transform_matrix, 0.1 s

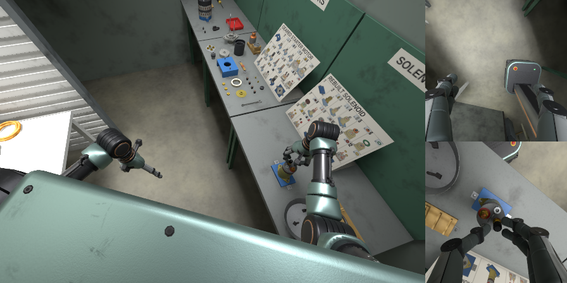R 514 -249 943, 0 3 -100, 38 93 3, 18, tips 0 -18 146, 12 17 147, -12 17 147. L 293 359 979, 0 0 -100, 0 -100 0, 126, tips 0 75 145, 12 -74 147, -12 -74 147. Base. Camera 118 18 1660, 49 12 -86, 25 -97 0
right matrix: -0.926 0.378 0.003 0.514 0.378 0.925 0.029 -0.249 0.008 0.029 -1.000 0.943; gripper: 0.018; thumb: 0.000 -0.018 0.146; index: 0.012 0.017 0.147; middle: -0.012 0.017 0.147
left matrix: 1.000 0.002 0.001 0.293 0.002 -1.000 0.001 0.359 0.001 -0.001 -1.000 0.979; gripper: 0.126; thumb: 0.000 0.075 0.145; index: 0.012 -0.074 0.147; middle: -0.012 -0.074 0.147
base: 0.000 0.000 0.000

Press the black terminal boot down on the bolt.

right matrix: -0.926 0.378 0.006 0.516 0.378 0.925 0.048 -0.245 0.012 0.047 -0.999 0.955; middle: -0.012 0.016 0.147
left matrix: 1.000 0.002 0.002 0.293 0.002 -1.000 0.002 0.359 0.002 -0.002 -1.000 0.979
